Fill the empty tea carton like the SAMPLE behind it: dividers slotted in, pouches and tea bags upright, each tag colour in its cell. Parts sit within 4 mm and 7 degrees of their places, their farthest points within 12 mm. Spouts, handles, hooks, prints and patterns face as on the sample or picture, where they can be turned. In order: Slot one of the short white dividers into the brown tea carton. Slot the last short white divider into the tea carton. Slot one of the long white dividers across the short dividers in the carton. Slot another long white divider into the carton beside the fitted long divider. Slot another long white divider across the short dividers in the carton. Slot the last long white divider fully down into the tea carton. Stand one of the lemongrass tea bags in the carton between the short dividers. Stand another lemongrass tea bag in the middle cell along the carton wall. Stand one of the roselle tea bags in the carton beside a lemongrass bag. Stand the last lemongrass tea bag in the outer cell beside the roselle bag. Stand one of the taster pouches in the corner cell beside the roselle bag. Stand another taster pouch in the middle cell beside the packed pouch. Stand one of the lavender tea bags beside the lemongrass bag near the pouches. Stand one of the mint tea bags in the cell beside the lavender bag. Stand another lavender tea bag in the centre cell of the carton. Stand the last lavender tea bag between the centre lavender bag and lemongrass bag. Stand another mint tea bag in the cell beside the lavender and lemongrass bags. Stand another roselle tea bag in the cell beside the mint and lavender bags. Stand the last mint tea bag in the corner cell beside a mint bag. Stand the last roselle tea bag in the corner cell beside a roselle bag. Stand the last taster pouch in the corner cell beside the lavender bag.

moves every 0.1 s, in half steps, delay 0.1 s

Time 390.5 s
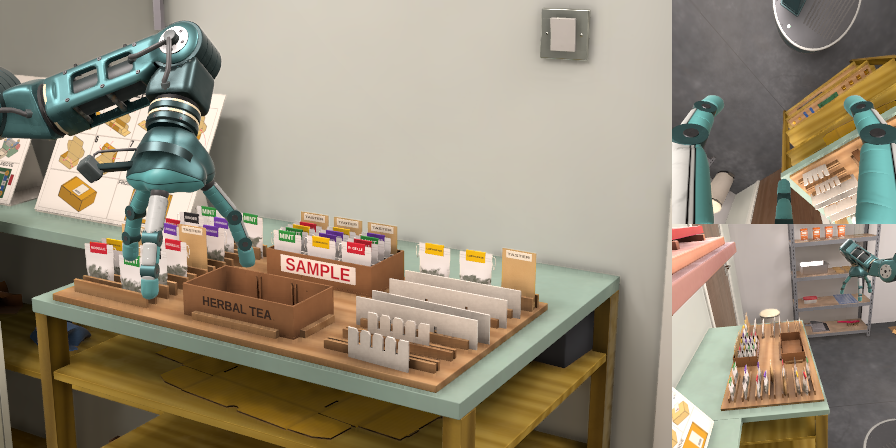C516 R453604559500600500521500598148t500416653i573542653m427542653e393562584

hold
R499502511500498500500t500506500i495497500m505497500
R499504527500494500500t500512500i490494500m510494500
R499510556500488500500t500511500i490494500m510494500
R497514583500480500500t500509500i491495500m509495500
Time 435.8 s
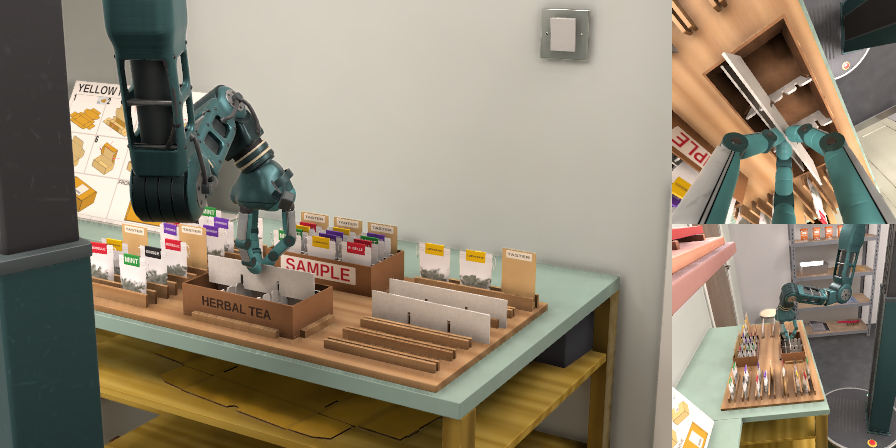C516 R470638662494600498400494507000t500493651i509505652m494503651e446592601

R500528500
R500530500
R500526500
R497518501
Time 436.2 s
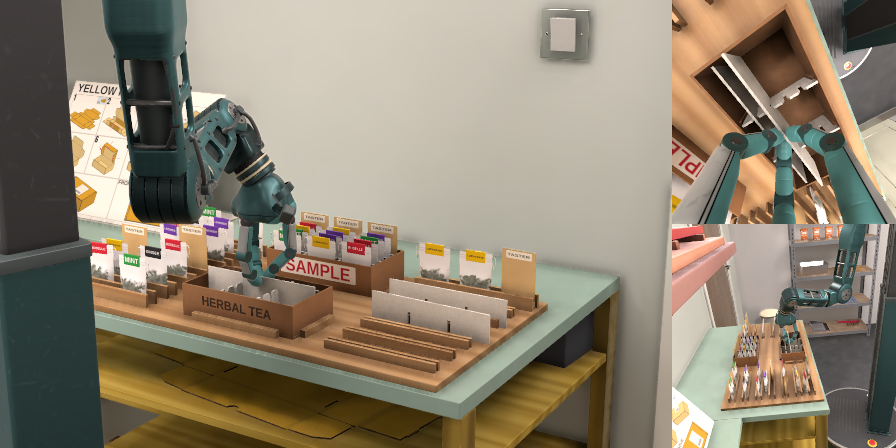C516 R470644662493600497400494507000t500493651i509505652m494503651e446592600

R499510502
R500506500
hold
hold
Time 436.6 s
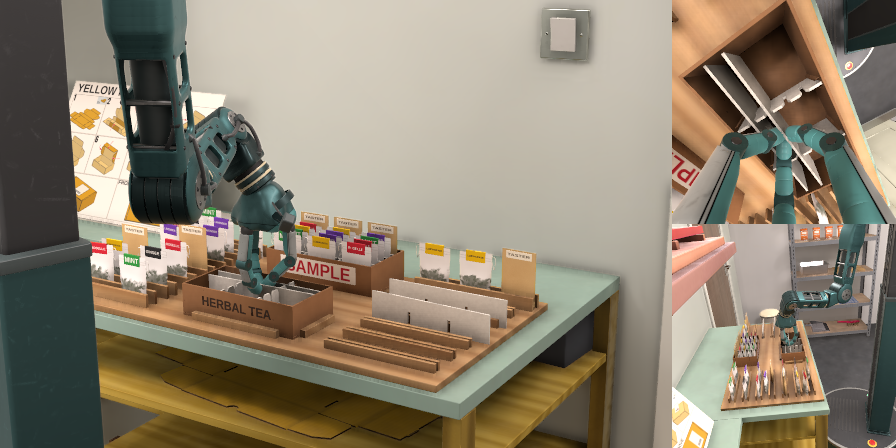C516 R470645662494600498400494507000t500493651i509505652m494503651e446592600

Rt500511494m516491489
Rt500507496i486492491m511494492
Rt500499500i496497497m501499498
Rt500494502i502501500m494503501
Rt500493502i503502501m493504502
Rt500494502m493504502
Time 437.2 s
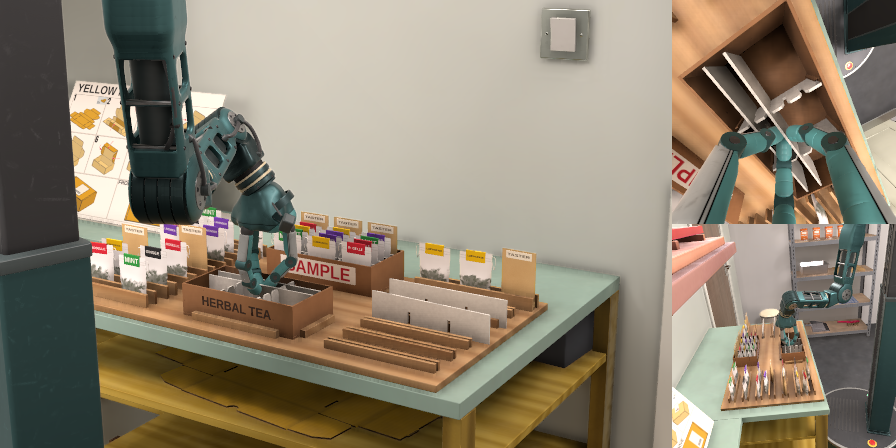C516 R470645662494600498400494507006t500488652i511507652m493504651e446592600

R499500502m492504503
R497498501m492505503
R497494501t500498500m492505503
R499482502t500500499
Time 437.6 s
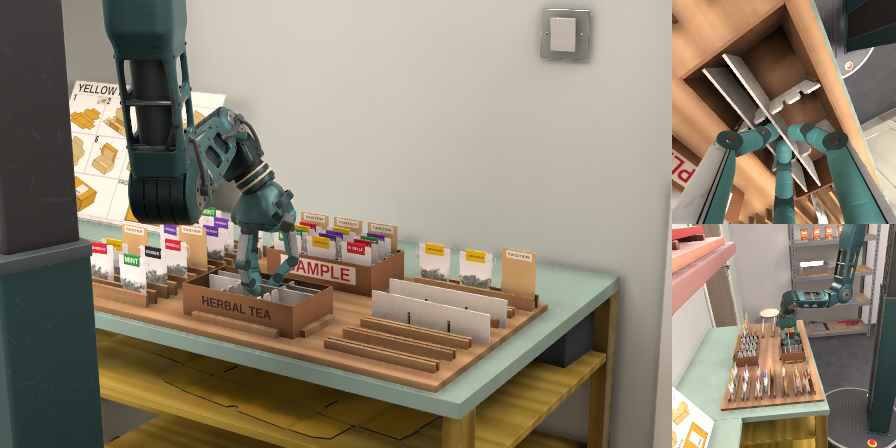C516 R470645662494600498400494507013t500484653i513507653m487507652e446592600

R506470501t500498500i502501500m493504502
R530470499t500497500i503502500m497502500
R557478495m500500499
R584486494501500498500t500499500m502499499
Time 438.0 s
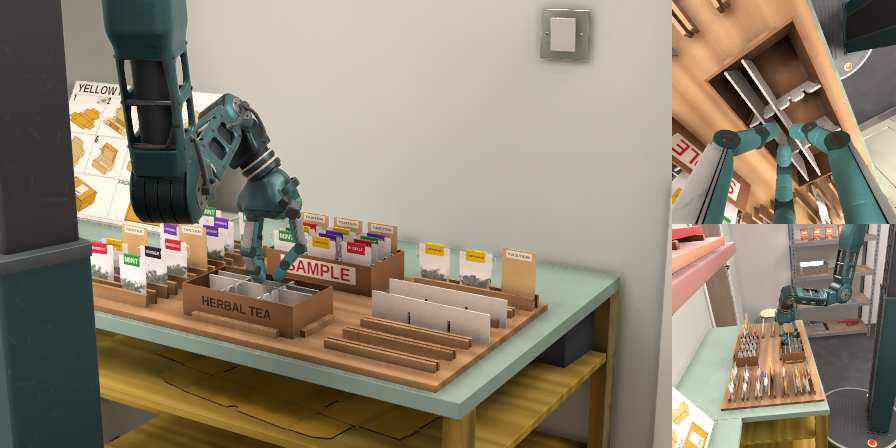C516 R476639662493600498400494507020t500482653i515509653m482510653e447592601

R600492493502500496500m502499499
R605494492
R605494492500498496500
R605492492
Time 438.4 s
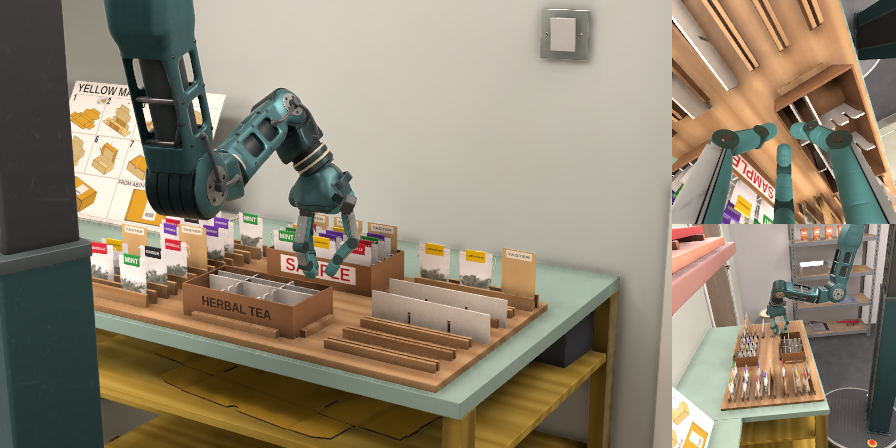C516 R499638660495600498400495507020t500482653i516509653m484509652e454590605

R605492492500500496500
R607492493500500496500
R607494493503500495500
R604494494
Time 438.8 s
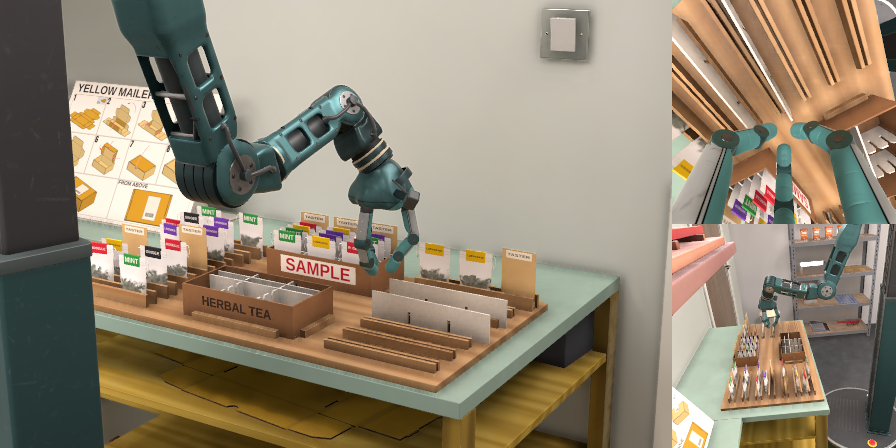C516 R522636658497600499400497506020t500482653i516509653m484509652e464587610

R600492493502498496500
R584492494500498496500
R565496495
R538498498
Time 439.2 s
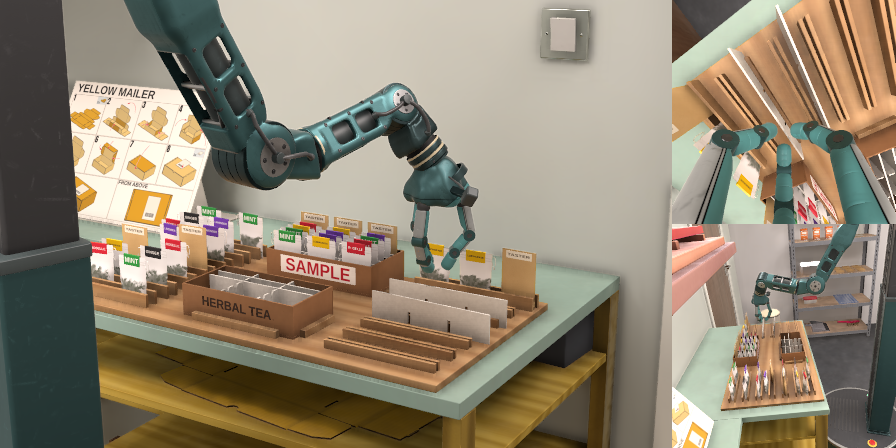C516 R541635657499600499400499505020t500482653i516509653m484509652e475582614

R514498499
hold
hold
hold
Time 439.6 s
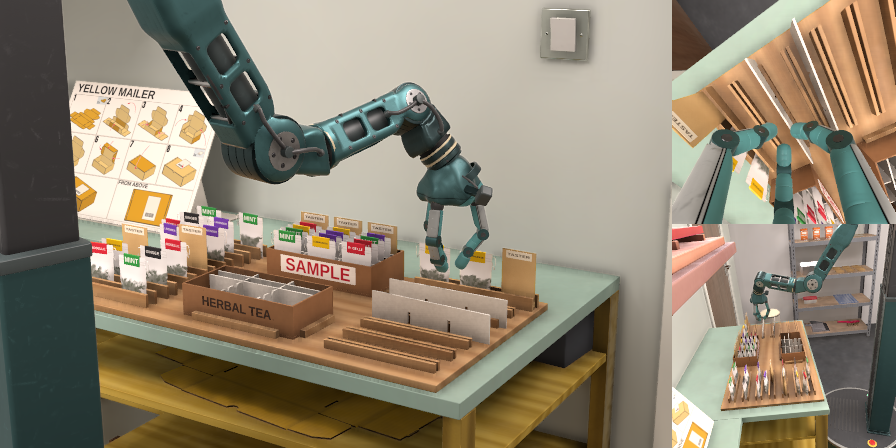C516 R542635657499600499400500506020t500482653i516509653m484509652e476581614

hold
R500514500
R500528500
R499540502501500498500
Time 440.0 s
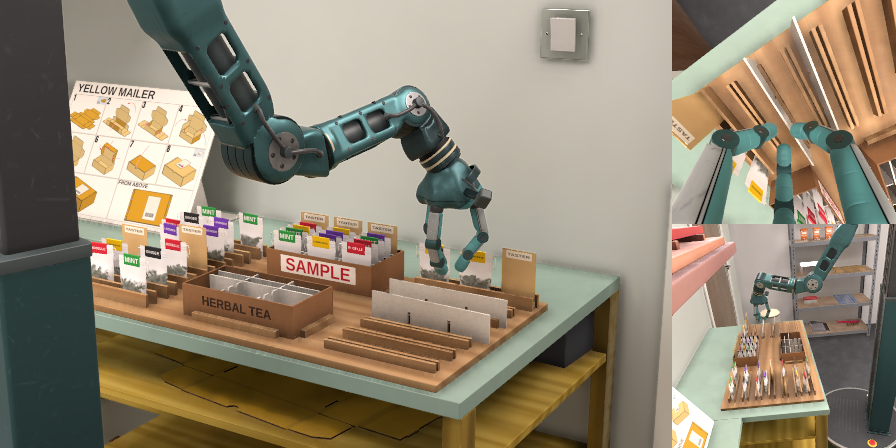C516 R542638657499600499400500506020t500482653i516509653m484509652e476582614

R499544502t500503500i497498500m502499500
R498538499t500505500i495497500m504498500
R500524500t500505500m504498500
R500512500t500505500i495497500m504497500
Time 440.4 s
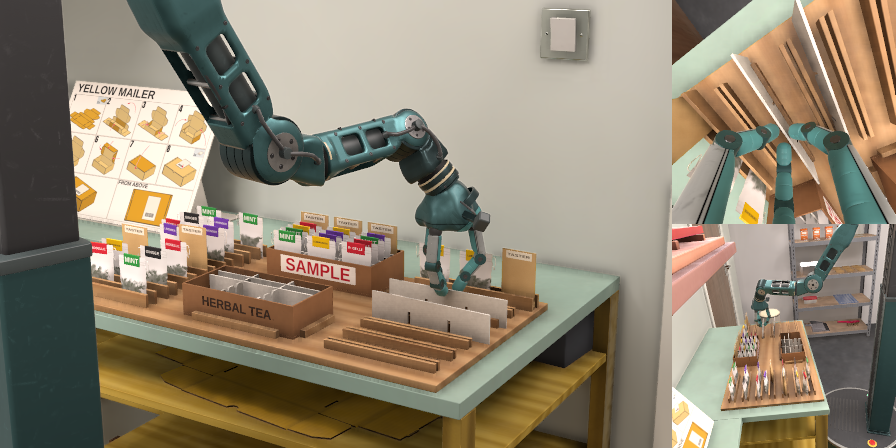C516 R542645657500600500400500506012t500486653i512507653m487508653e476582614

Rt500505500i495497500m505497500
Rt500505500i495497500
Rt500506500i499500499m505497500
R500498500t500503499i496498498m502499499
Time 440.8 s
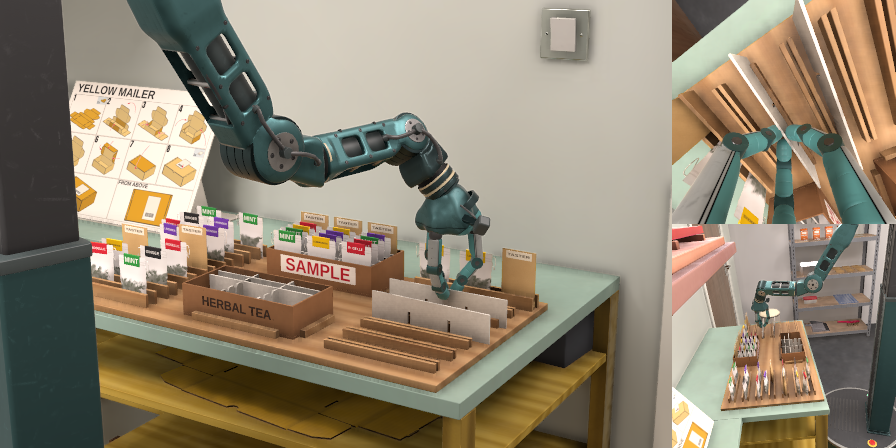C516 R542646657500600500400500505005t500490654i510506654m490506653e476582614

R500486500t500507496i489494494m508495495
R498468499t500511493i481489489m514492490
R491448500t500515491i477487485m518490487
R481436501
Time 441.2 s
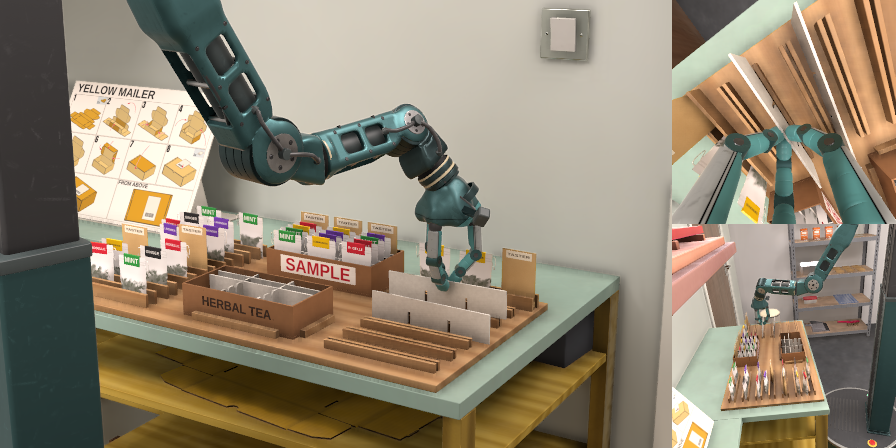C516 R542639657501600500400501506000t500493652i509505653m493504651e475582614

R454446500499498502500
R426464502499494502500
R405484502497494501500
R397496500497494501500
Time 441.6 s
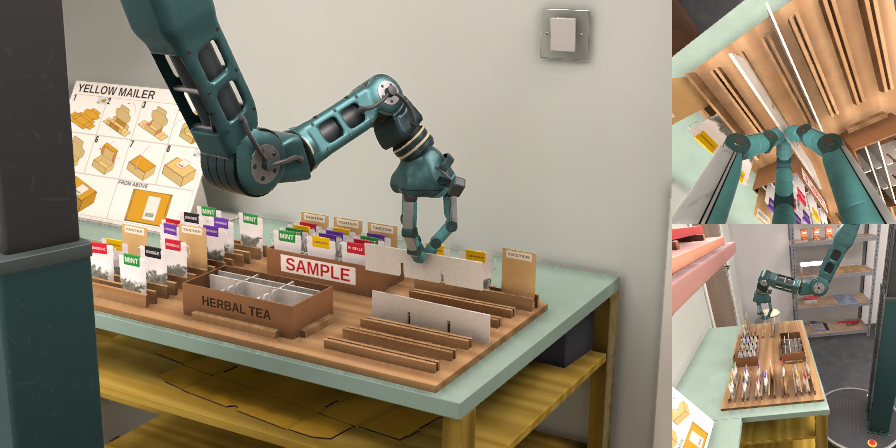C516 R527631657500600499400500503000t500493652i509505653m494504651e466586610

R397502500497494501500
R396502502496494503500
R396502502498496504500
R397502500498494504500
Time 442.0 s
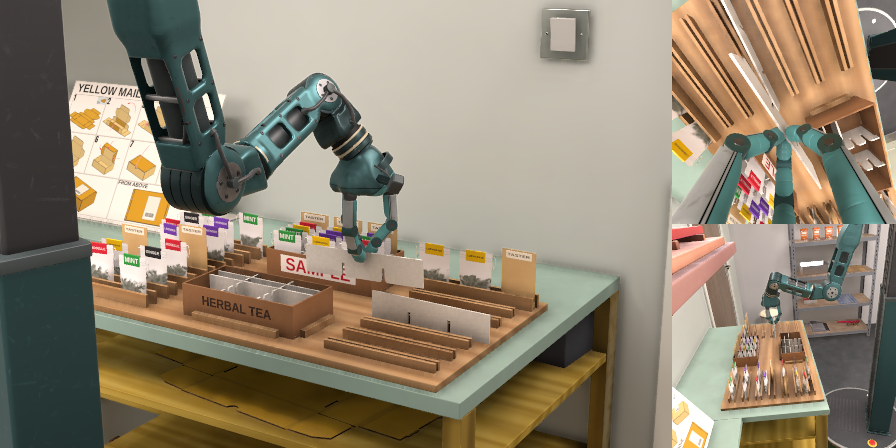C516 R504631658500600498400500499000t500493652i509505653m494504651e454591604

R399502501496494503500
R398500503497494501500
R398500503499494502500
R402502500498494504500
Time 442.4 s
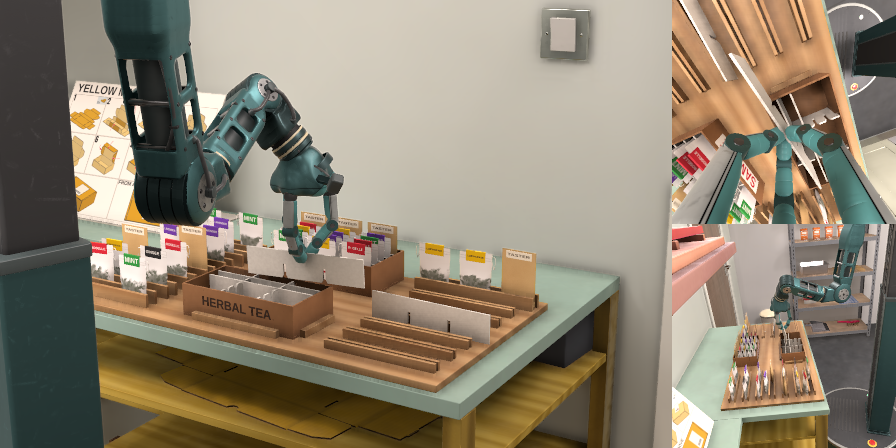C516 R482631658500600496400500494000t500493652i509505653m494504651e447592598

R418502500
R440500501499498502500
R465500501499498502500
R486500501
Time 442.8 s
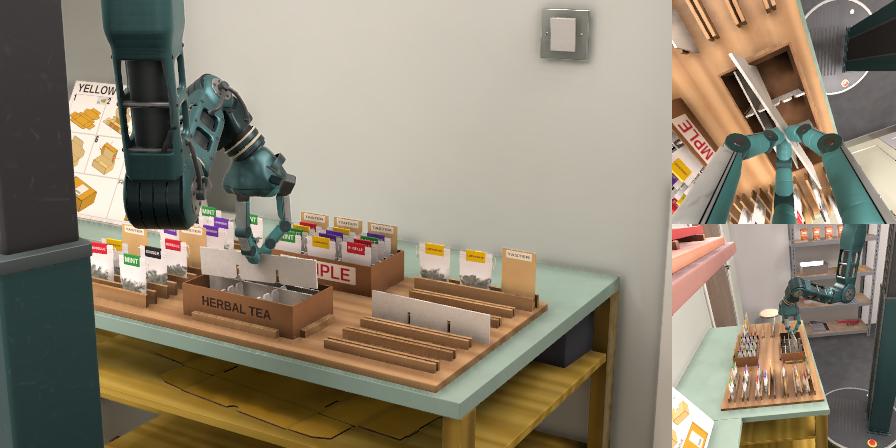C516 R468631658500600495400499491000t500493652i509505653m494504651e445593596

hold
R499500502
hold
R500500500
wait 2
R500504500496500503500
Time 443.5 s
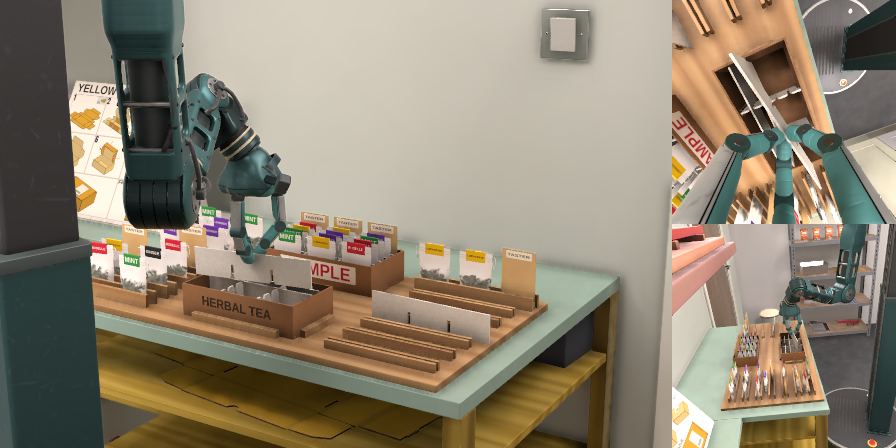C516 R468631658499600495400499491000t500493652i509505653m494504651e445593596

R500506500
R500506500496500503500
R500508500
R500508500
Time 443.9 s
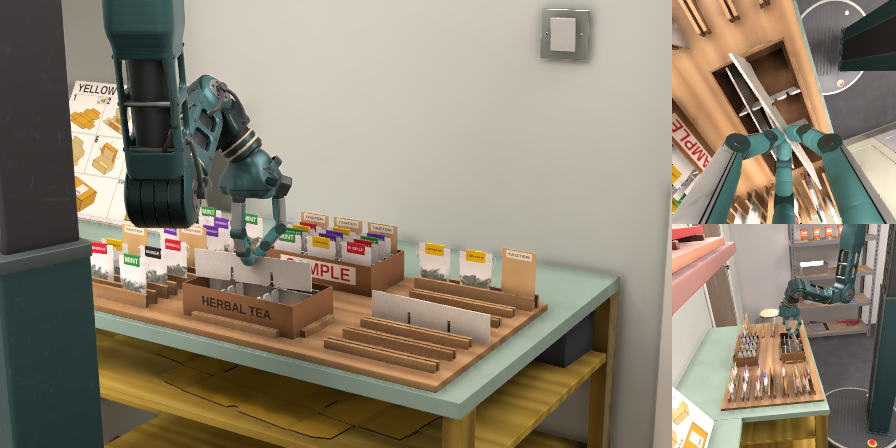C516 R468632658497600493400497492000t500493652i509505653m494504651e445592597

R500510500
R500508500501508498500
R500504500501516498500
R500502500500518500500
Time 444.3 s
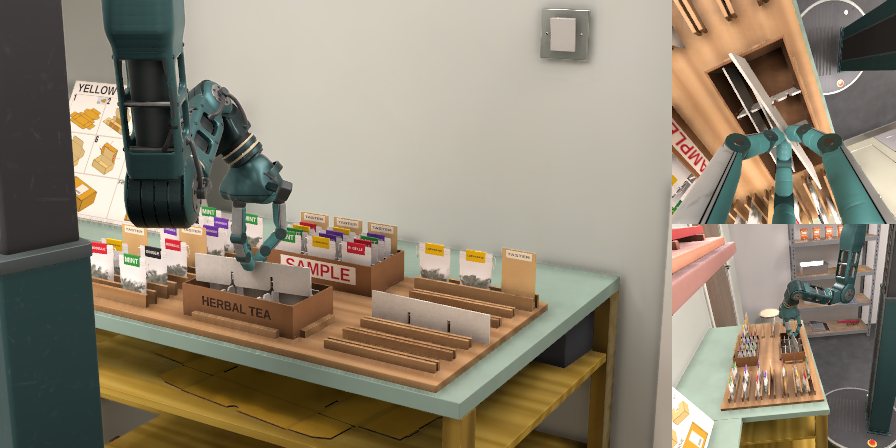C516 R468634658498600493400497496000t500493652i509505653m494504651e445592598

R500504500500516500500
R502508501500510500500
R500512500
R500516500
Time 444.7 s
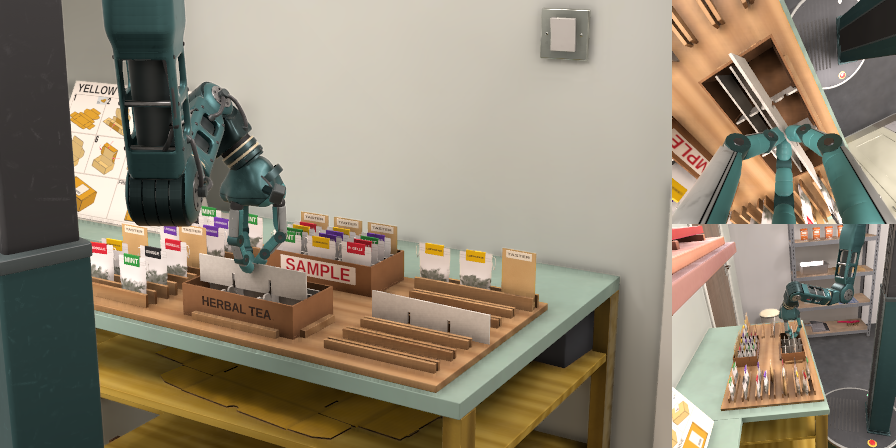C516 R468635658497600493400497505000t500493652i509505653m494504651e445592599

R501520498
R500522500
R500522500
R500526500
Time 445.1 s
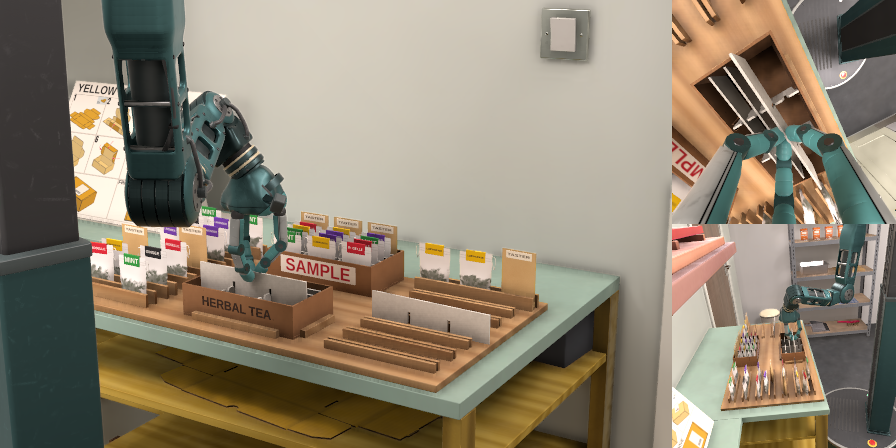C516 R468639658497600493400497505000t500493652i509505653m494504651e445592598

R500528500
R500526500
R498518499
R500510500
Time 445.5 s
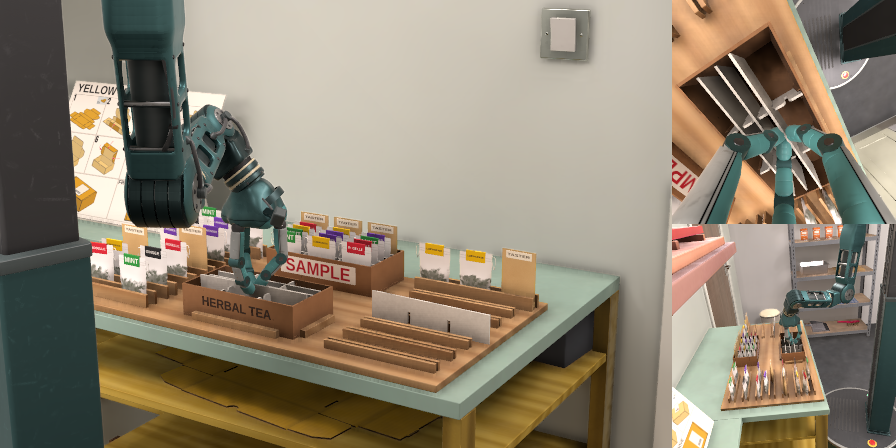C516 R468644658497600493400497505000t500493652i509505653m494504651e445592597

R500506500
hold
hold
R500500500 B500500500
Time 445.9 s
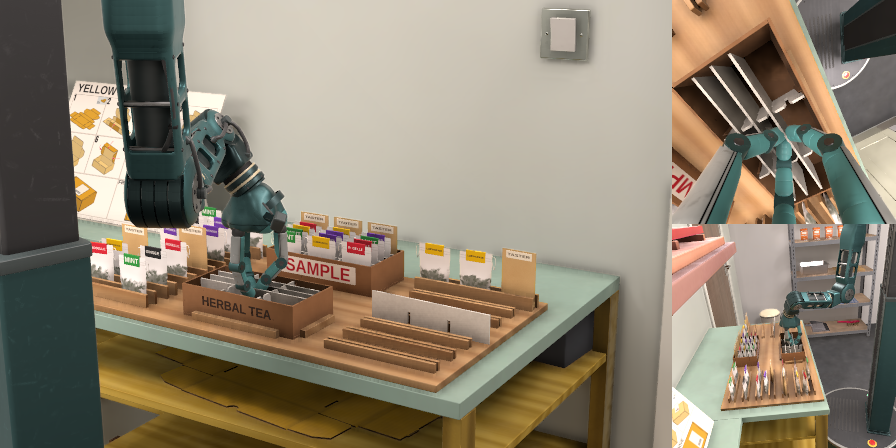C516 R468645658497600493400497505000t500493652i509505653m494504651e445592597

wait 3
Rt500512493i480488486m515491490
R500502500t500506496i487493492m508495495
R498502499t500497499i498499497m499501500
Rt500493501i503502499m494503502
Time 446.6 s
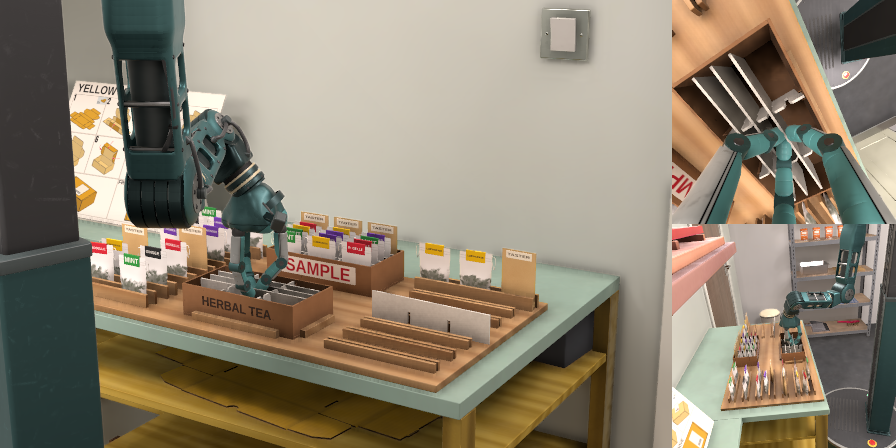C516 R468645658497600493400497505001t500492652i509505653m494504651e445592597

Rt500493501m493504502
Rt500494501i502501499m492504502
Rt500498501i501501500m492505503
R497498501m492505503
